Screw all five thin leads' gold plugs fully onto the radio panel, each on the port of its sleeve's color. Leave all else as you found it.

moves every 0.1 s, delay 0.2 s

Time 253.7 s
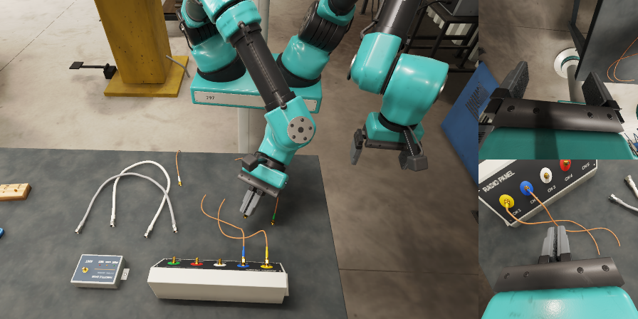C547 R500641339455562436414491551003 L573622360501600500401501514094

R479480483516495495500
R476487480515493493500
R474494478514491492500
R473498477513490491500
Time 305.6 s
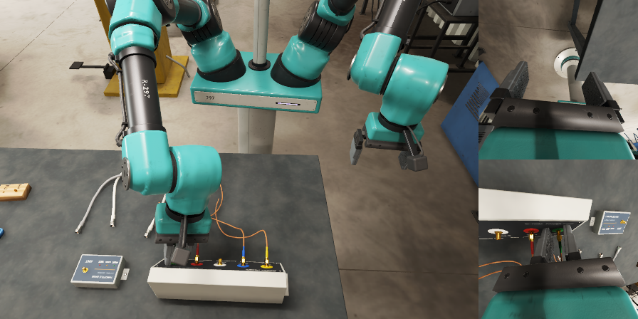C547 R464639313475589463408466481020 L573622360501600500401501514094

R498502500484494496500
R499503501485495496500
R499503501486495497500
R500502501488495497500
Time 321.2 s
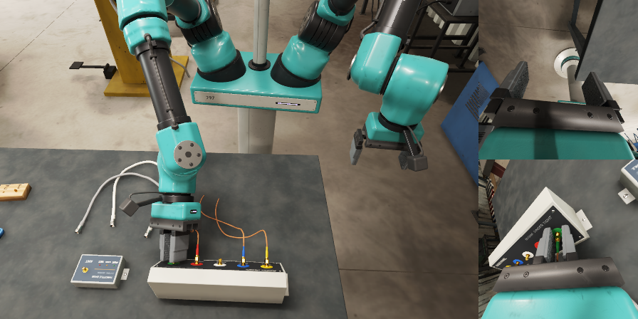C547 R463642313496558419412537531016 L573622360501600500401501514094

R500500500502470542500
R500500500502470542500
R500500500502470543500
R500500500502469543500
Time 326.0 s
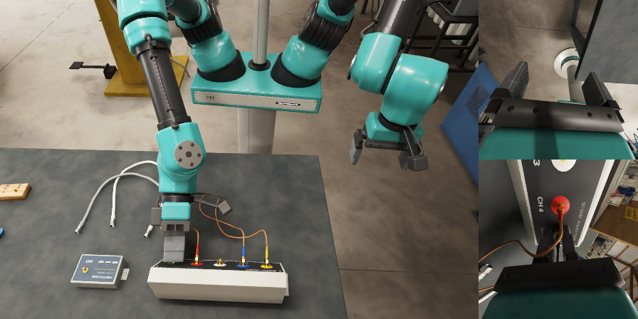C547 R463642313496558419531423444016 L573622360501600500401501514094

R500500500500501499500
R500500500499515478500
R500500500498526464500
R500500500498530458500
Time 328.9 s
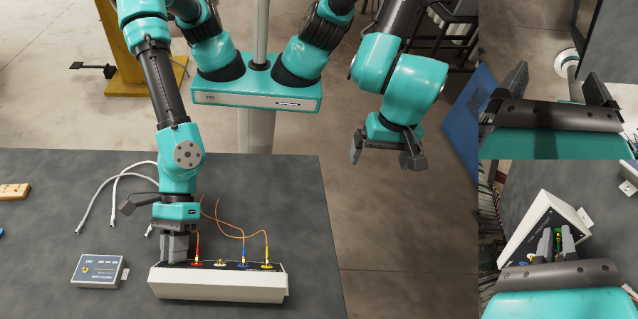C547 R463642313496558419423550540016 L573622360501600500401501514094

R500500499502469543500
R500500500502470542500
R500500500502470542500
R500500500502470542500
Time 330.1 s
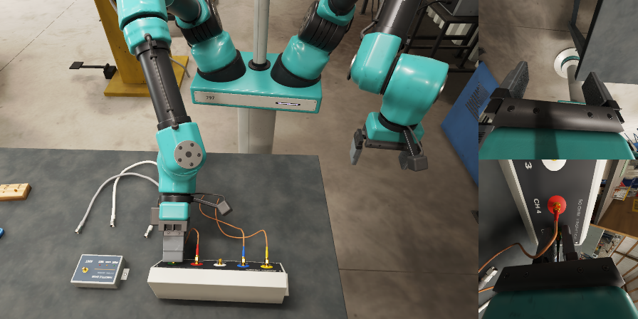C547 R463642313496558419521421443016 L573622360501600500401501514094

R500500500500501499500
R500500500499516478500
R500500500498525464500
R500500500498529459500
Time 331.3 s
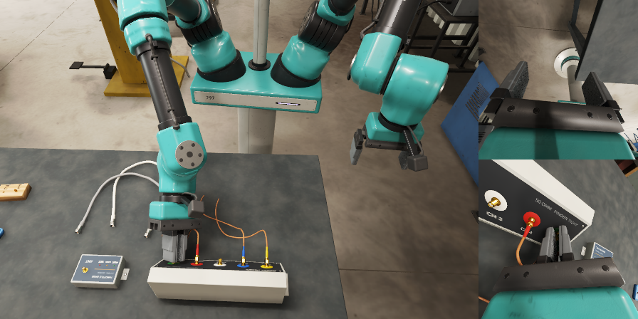C547 R463642313496558418427443463008 L573622360501600500401501514094

R500499500498530457500
R500499500498530458500
R499499500498531458500
R499499500498531458500
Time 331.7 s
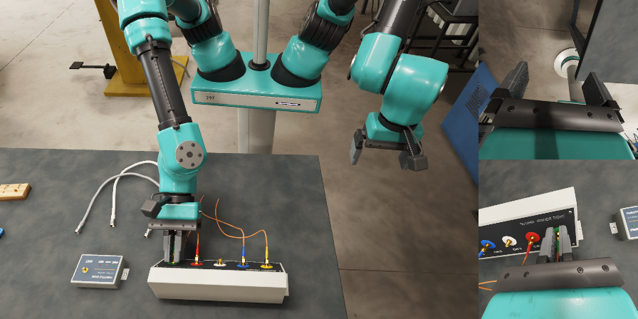C547 R463642313496558418401510512008 L573622360501600500401501514094

R499499500498528461510
R499499500499514479508
R500500500500499501500
R500501500501485522500
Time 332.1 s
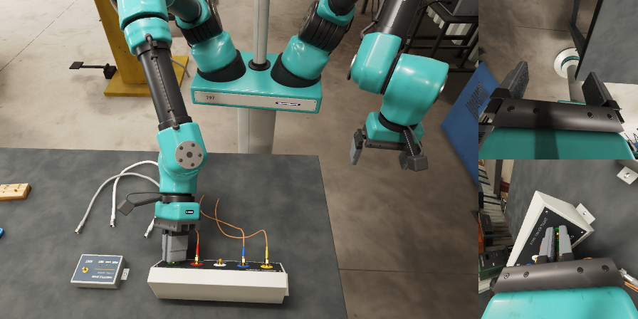C547 R463642313495558418439563548012 L573622360501600500401501514094

R500501500502474536500
R500501500502470542500
R500500500502470543500
R501500501502470543500
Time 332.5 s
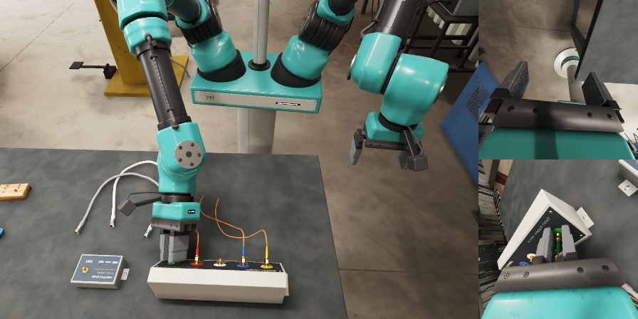C547 R463642313496558419418545536016 L573622360501600500401501514094

R500500500502469543500
R500500500502469543500
R500500500502470542500
R500500500502470542500
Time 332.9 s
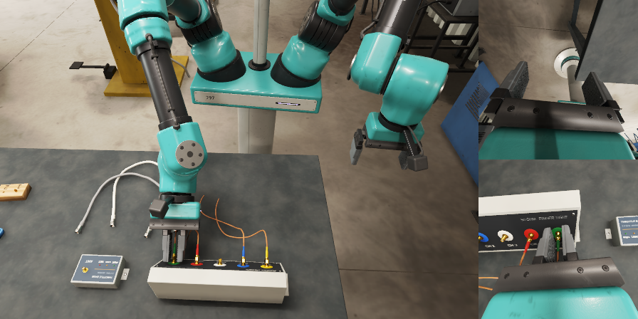C547 R463642313496558418402482492016 L573622360501600500401501514094

R500500500502470542500
R500500500502470543500
R500500500502470542500
R500500500502470542500
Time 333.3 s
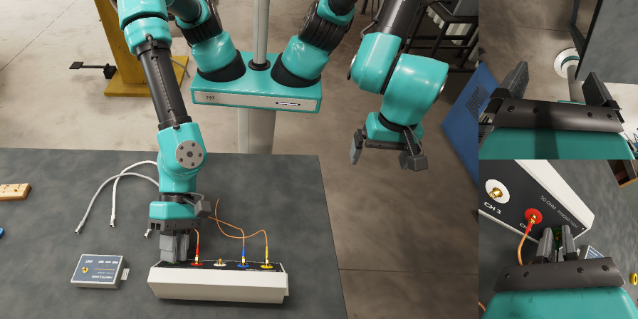C547 R463642313496558418445430454016 L573622360501600500401501514094

R500500500502470542500
R500500500502470543500
R500500500502472539485
hold
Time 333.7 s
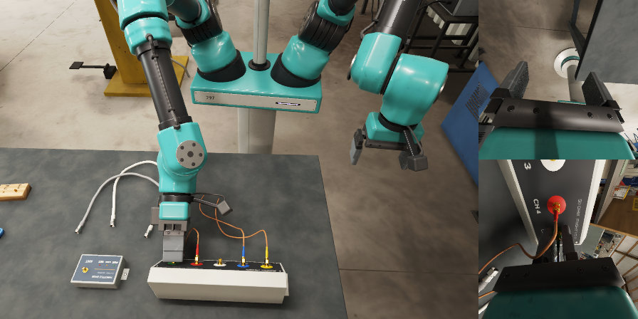C547 R463642313496557418510419442016 L573622360501600500401501514094

R500500500500501499500
R500500500499516479500
R500500500499526464500
R500500500498530458500
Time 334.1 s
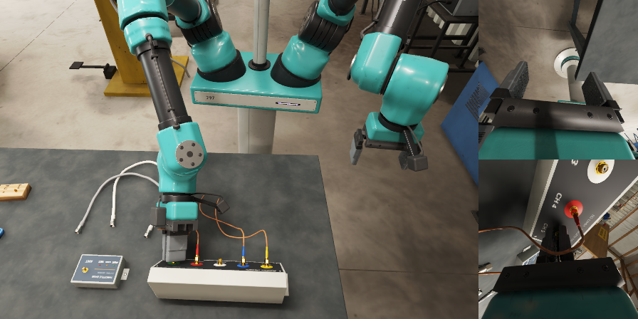C547 R463642313496558418556433450008 L573622360501600500401501514094

R500500500498530458500
R500500500498530458500
R500500500498530458500
R500500500498530458500
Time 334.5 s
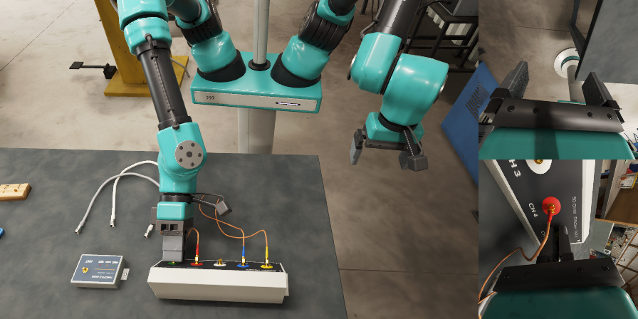C547 R463642313496558419486419443008 L573622360501600500401501514094

R500500500498530457500
R500500500498531457500
R499500500498531458500
R500500500498530458500
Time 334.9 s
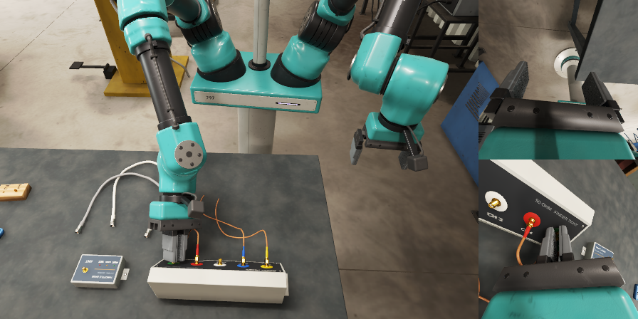C547 R463642313496558418420450468008 L573622360501600500401501514094

R500500500498530458500
R500500500498530458500
R500500500498530458500
R499500500498530458500
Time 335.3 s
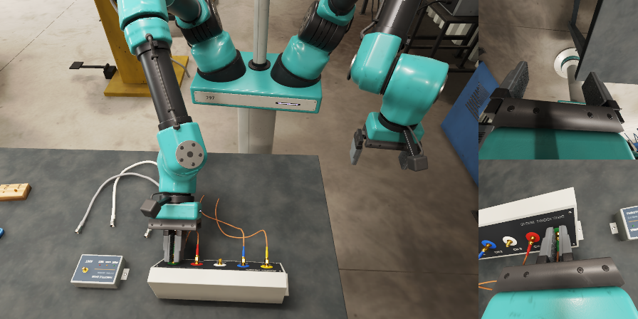C547 R463642313496558418401510512008 L573622360501600500401501514094

R499500500499528461500
R500500500499518475500
hold
hold
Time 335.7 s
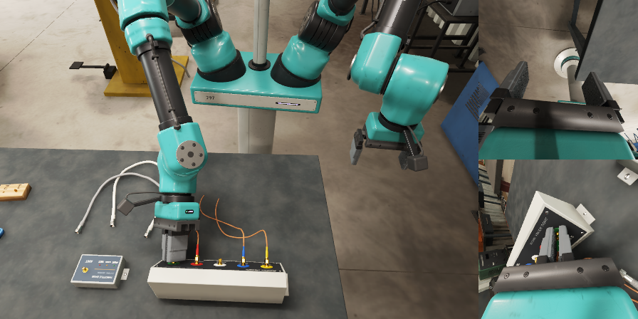C547 R463642313496558418439563548008 L573622360501600500401501514094

hold
R499500500501497504510
R499500500501493510508
R500500500501483523500
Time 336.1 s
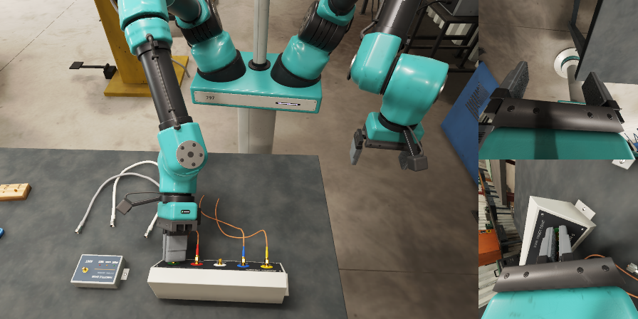C547 R463642313495558418447568551008 L573622360501600500401501514094

R501500500502474536500
R500500500502471541500
R500500500502470542500
R500500500502470542500
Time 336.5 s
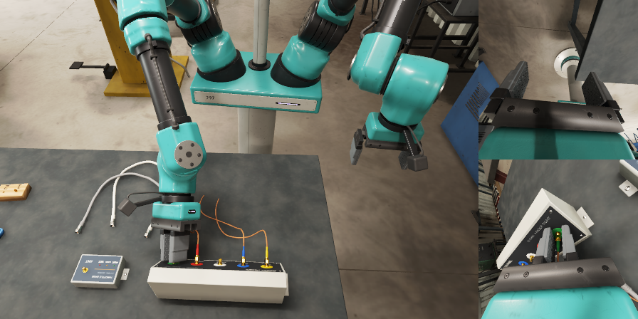C547 R463642313496558419417544535016 L573622360501600500401501514094

R500500500502470543500
R500500500502470543500
R500500500502469542500
R500500500502469542500
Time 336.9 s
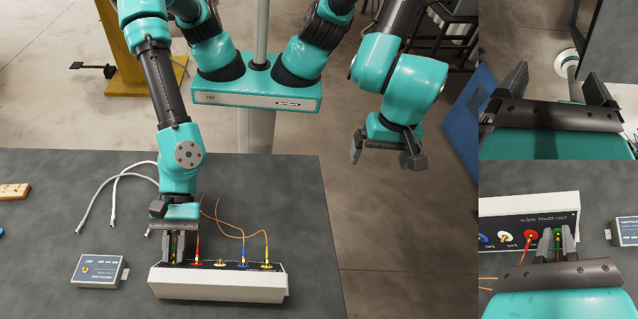C547 R463642313495558419401490498016 L573622360501600500401501514094

R500500500502470542500
R500500500502470542500
R500500500502470542500
R500500500502470542500
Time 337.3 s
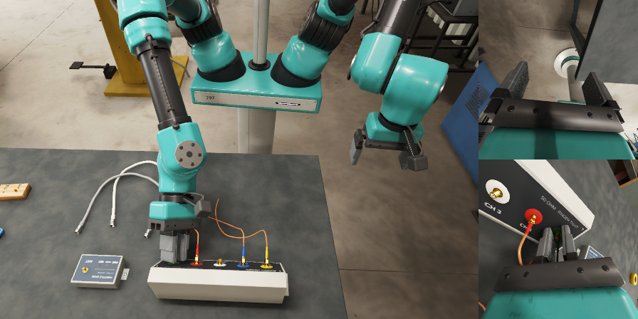C547 R463642313496558418445431454016 L573622360501600500401501514094

R500500500502470543500
R500500500502470543500
R500500500502472539485
hold
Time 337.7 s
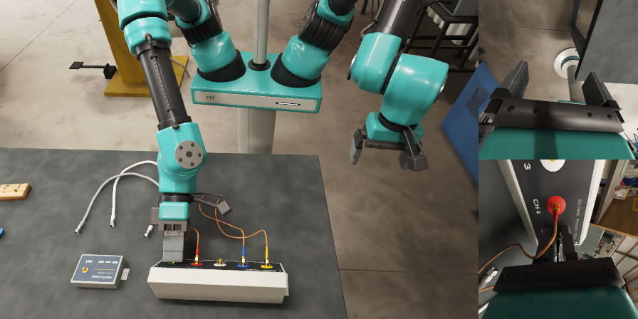C547 R463642313496558418520421443016 L573622360501600500401501514094

R500500500500501499500
R500500500499515479500
R500500500498525464500
R500500500498529459500
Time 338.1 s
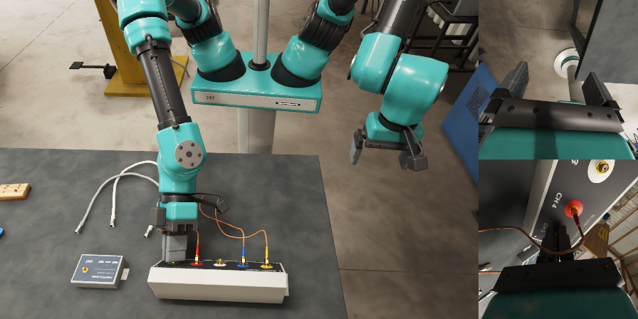C547 R463642313496558418556434450008 L573622360501600500401501514094

R500500500498530459500
R500500500498530458500
R500500500498530458500
R500500500498529458500
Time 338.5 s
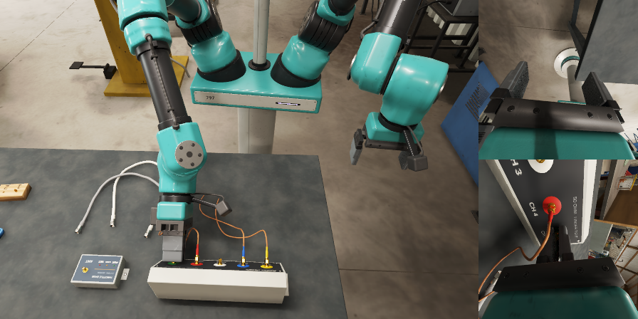C547 R463642313496558418498418442008 L573622360501600500401501514094

R500500500498529458500
R500500500498530458500
R500500500498531458500
R500500500498530458500
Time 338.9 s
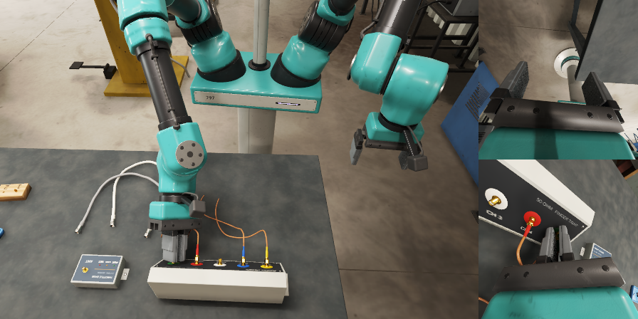C547 R463642313496558418422447466008 L573622360501600500401501514094

R500500500498528461500
R500500500499517476500
R500500500500506491500
hold
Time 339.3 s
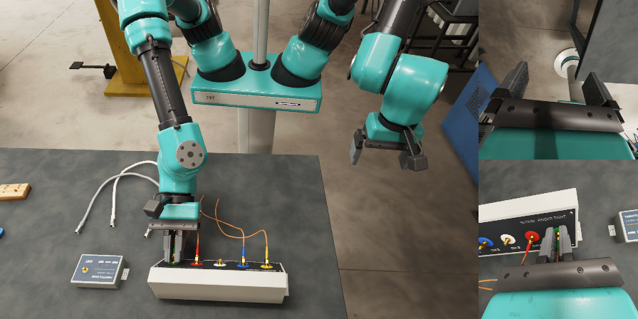C547 R463642313496558418400505508008 L573622360501600500401501514094

hold
hold
R499500500499513482500
R499500500498524466500
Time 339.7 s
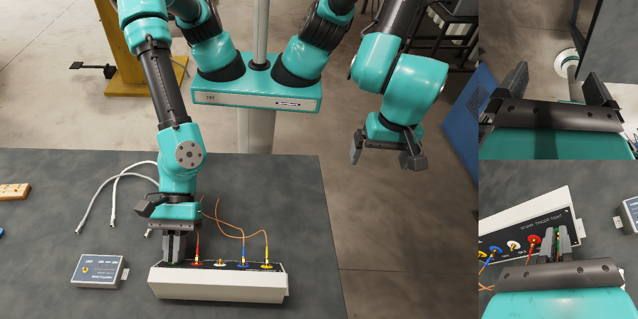C547 R463642313496558419402512514008 L573622360501600500401501514094

R500500500499519474500
R500500500500508490500
hold
hold
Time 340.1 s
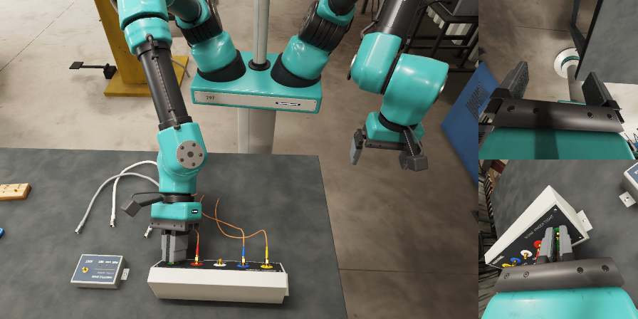C547 R463642313496558418416542534009 L573622360501600500401501514094

R499500500500500500514
hold
hold
hold
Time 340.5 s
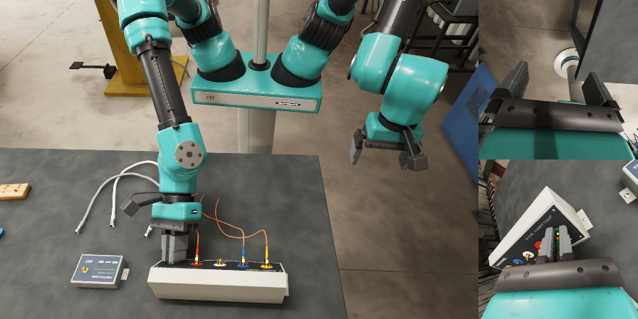C547 R463642313496558419417544535013 L573622360501600500401501514094

hold
R500500500500494508500
R500500500501486519500
R501500500501482525500
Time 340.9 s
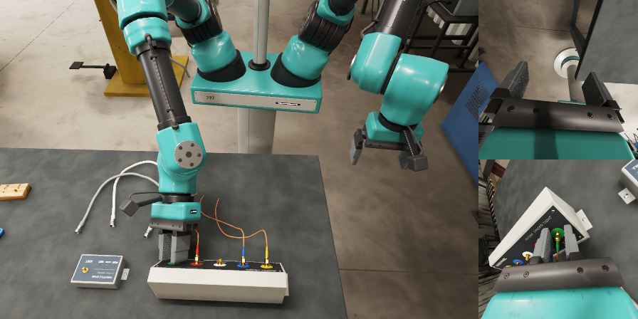C547 R463642313496558419417544536022 L573622360501600500401501514094

R500500500501481527500
R500500500501487519500
R500500500501495508500
hold
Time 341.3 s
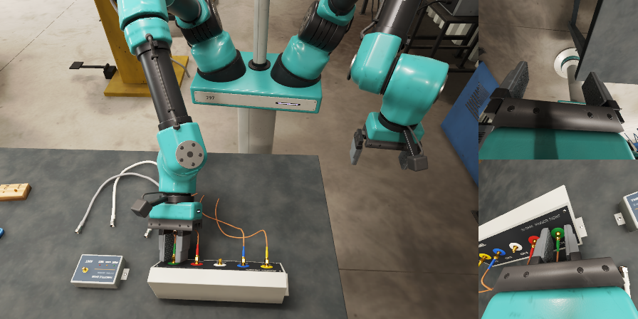C547 R463642313496558418402512513022 L573622360501600500401501514094

R500500500
hold
hold
hold
hold
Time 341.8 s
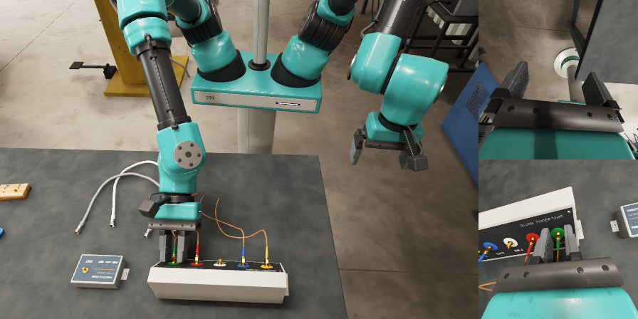C547 R463642313495558419401505509022 L573622360501600500401501514094

R500496500
R500491501
R499483504499499500500
R498478509499499501528
R496476518499498504500
R495478528499497506500
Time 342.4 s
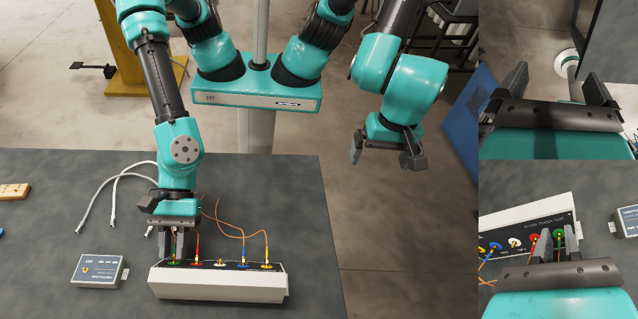C547 R463638314496558418400505509022 L573622360501600500401501514094

R494483538499496507500
R493489546498495508500
R492495549498493507500
R493498549498492505500
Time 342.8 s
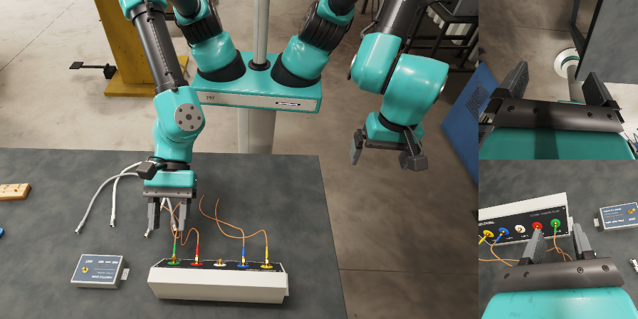C547 R461629326495556417400497504050 L573622360501600500401501514094

R493502549498492503500
R494506549499492502500
R494514546500491500500
R495521542501491497500
